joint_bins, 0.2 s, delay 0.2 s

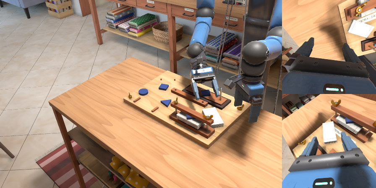R joints -27 -7 93 35 -37 137, 467 72 101, 52 66 -55, 79 -62 0, 76. L joints 9 17 94 0 -107 138, 543 284 168, 8 0 -100, -55 -84 -5, 94. Torso joints 816. Base. Camera 1324 639 837, -53 -62 -57, -71 70 -10

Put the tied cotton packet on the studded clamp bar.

124 137 112 131 138 125 206 128 128 129 128 128 128 255 128 128 128 128
